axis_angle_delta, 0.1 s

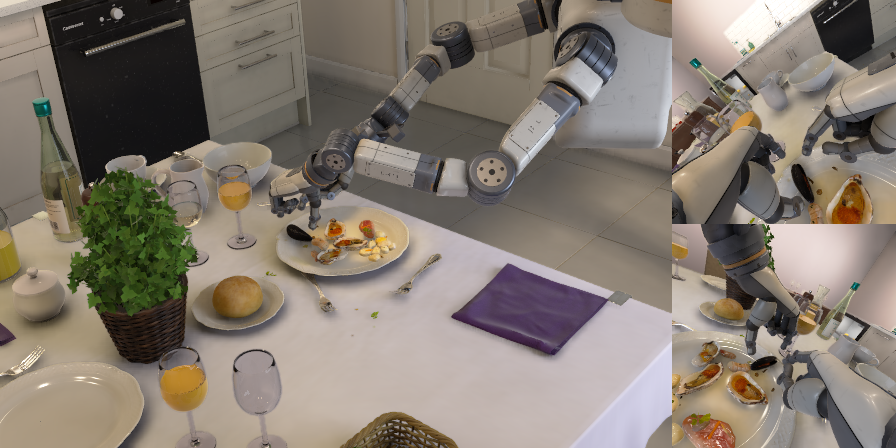R 538 192 41, 13 35 -93, 88 39 27, 0, tips 32 78 95, 29 110 122, 5 40 64, -10 38 59, -22 38 55. L 588 274 61, 11 -11 -99, -93 34 -14, 37, tips 15 -11 125, 15 -83 126, 6 -44 75, -10 -40 66, -21 -39 60. Camera 177 1730 892, 19 -85 -49, -98 -18 -7

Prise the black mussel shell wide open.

right position: 0.0 0.0 0.1; rotation: -0.15 -0.41 -0.90 0.3; thumb: 0.1 0.0 0.0; middle: 0.0 0.0 0.0; ring: 0.0 -0.1 0.0; little: 0.0 0.0 0.0
left position: 0.0 0.0 0.0; rotation: -0.26 -0.96 0.05 0.2; gripper: 3.7; thumb: 0.0 0.0 0.0; index: 0.0 0.0 0.0; middle: 0.0 0.0 0.0; ring: 0.0 0.0 0.1; little: 0.0 0.0 0.0
